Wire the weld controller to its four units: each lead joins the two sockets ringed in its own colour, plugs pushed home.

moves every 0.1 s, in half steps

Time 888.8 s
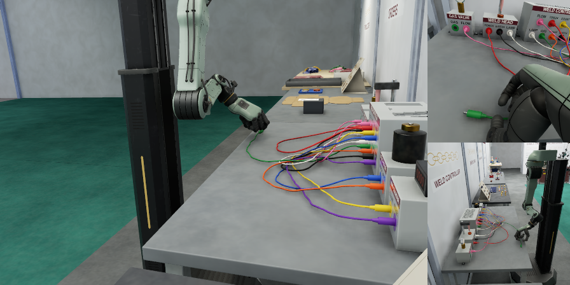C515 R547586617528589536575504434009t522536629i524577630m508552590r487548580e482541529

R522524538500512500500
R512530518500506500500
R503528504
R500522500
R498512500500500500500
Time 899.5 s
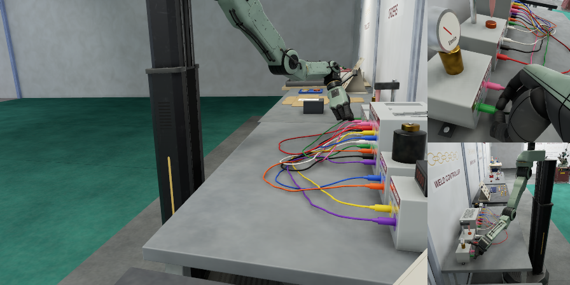C515 R652584627543590493456514411000t522546629i525566631m508554576r487552568e573516607

R516498497
R511498496
R507500494
R507500496
hold
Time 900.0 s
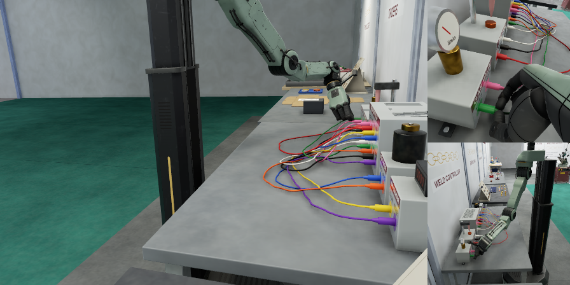C515 R652584627543590493456514411000t522545629i526565630m508554576r487552568e572517606

hold
R504500497t501506497i500494498m500500501
R500500500t501500498i500501499m500499506r500498505
Rt500493500i498509500m500498509r500499508
Rt500491501i498512500m500500507r500497510
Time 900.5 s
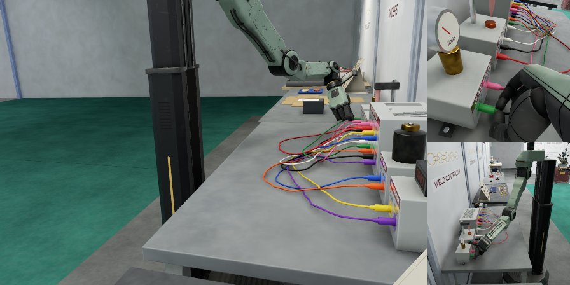C515 R652584627544590493456514411000t522544628i525567630m508553581r487550572e572517606

Rt500490502i498511501m499500507r500498508
R498500502t500495500i499505500m499500506
hold
Rt500501499m500500502
R498498498t500498500i499502500
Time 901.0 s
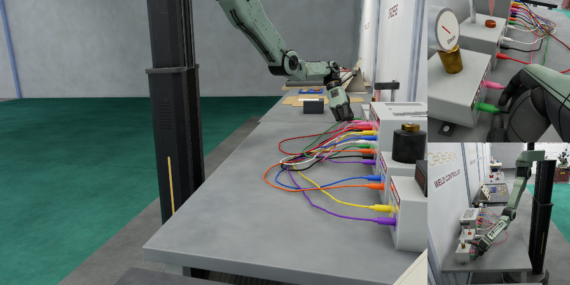C515 R652584628544590493456514411011t522535629i523577630m508552589r487548580e572517607

R492488500502500498500t500495500i499505500
R482478502504498497500t500491501i499508500
R471476498504490497500t500489501i499510500
R463478489501482496500t499489505i498511505
R457484480499476496500t498489510i498508509
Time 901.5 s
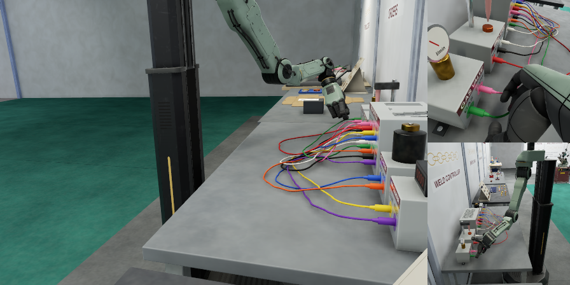C515 R646579627546589498463517409028t522524630i522589632m508553590r487548580e563526601

R454492473497470496500t496491513i498507512
R450494467495468497500
R446488464495468497500t497497505i499505505
R439480464495468497500t499500501
R435474460496468499500
